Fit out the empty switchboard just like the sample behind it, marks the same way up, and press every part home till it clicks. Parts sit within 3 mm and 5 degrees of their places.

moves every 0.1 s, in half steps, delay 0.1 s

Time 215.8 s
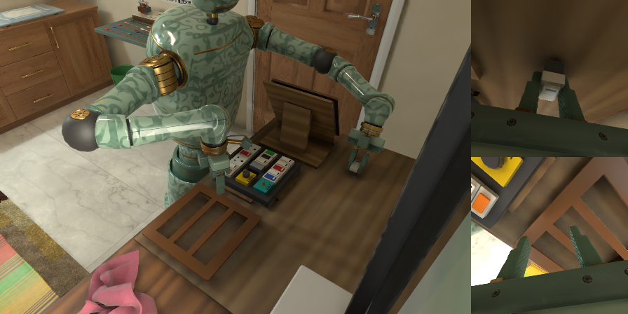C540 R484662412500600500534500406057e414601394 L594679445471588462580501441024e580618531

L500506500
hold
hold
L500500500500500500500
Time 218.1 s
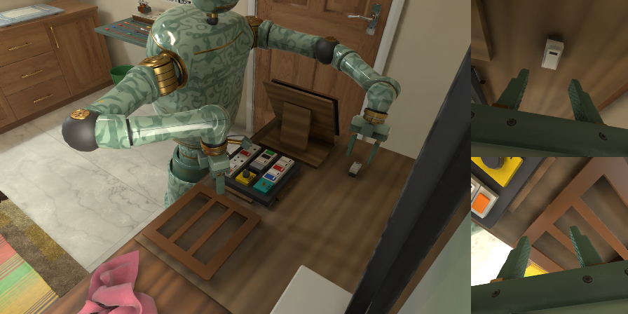C540 R484662412500600500534500406057e414601394 L595663444480594473580501440057e580608528

L500432503529500481500
L500452500529500481500
L499466499528500480500
L499480501520500484500
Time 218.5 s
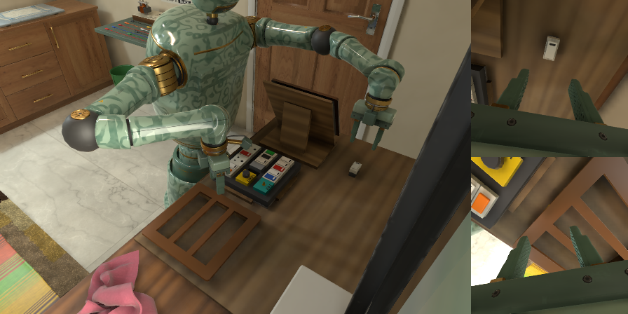C540 R484662412500600500534500406057e415601394 L595651444493600493580501441057e573595518

L499490501
L501498501503500497500
hold
hold
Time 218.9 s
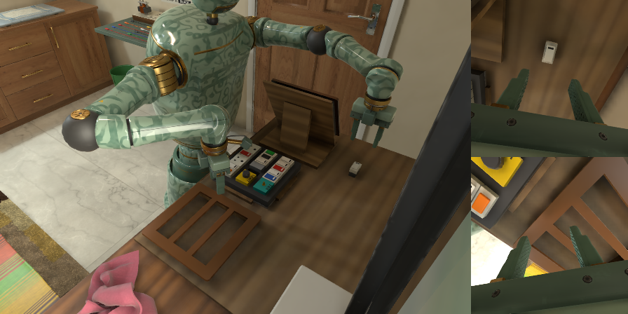C540 R484662412500600500534500406057e415601394 L595649444499600500580501441057e568593512

L499498501 B500495495
B501484481
B503470465
B503459452
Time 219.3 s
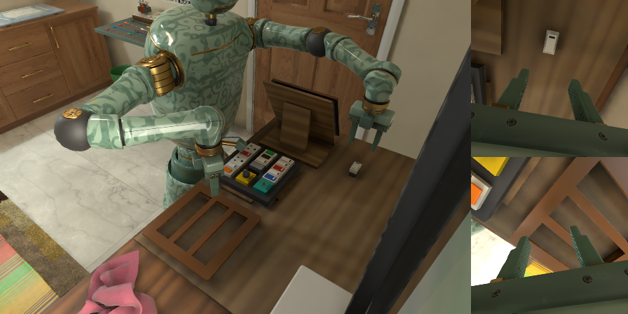C540 R478661408499600500531500405057e410601392 L590649436498600499578501438057e566593507

B503454447
B503455448
B503463458
B502476473
